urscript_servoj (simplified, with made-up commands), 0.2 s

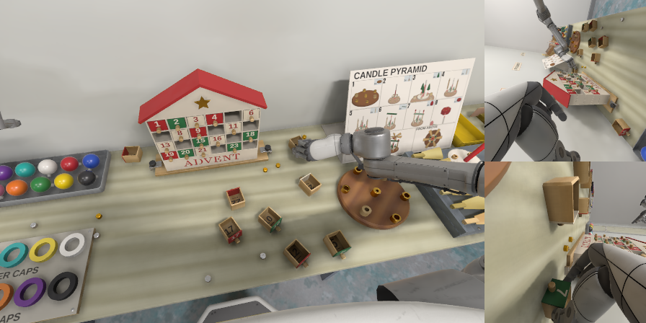R joints 27 67 -65 88 -10 25 -4, 615 -315 30, 78 21 -59, -26 97 1, 24, tips 14 22 134, 16 77 136, 7 47 74, -11 44 65. L joints 101 110 -123 113 -16 36 37, 537 397 340, 68 -10 -72, 12 99 -3, 34, tips 13 -16 134, 16 -85 136, 7 -47 80, -11 -43 71. Torso joints 749. Base. Camera 127 -13 659, 59 -11 -80, -18 -98 0
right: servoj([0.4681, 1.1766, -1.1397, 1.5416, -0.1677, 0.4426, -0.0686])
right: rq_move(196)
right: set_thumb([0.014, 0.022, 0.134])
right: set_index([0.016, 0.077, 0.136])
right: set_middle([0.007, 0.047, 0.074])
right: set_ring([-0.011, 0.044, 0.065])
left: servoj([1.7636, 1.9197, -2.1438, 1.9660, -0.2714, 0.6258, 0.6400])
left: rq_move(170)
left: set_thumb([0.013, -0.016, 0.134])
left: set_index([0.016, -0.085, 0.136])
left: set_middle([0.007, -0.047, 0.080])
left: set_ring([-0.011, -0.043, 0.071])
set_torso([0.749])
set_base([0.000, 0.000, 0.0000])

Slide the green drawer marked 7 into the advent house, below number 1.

right: rq_move(233)
right: set_thumb([0.015, 0.036, 0.132])
right: set_index([0.018, 0.064, 0.133])
right: set_middle([0.007, 0.047, 0.071])
right: set_ring([-0.011, 0.045, 0.063])
left: set_thumb([0.013, -0.015, 0.134])
left: set_ring([-0.010, -0.044, 0.071])
set_base([0.000, 0.000, 0.0003])
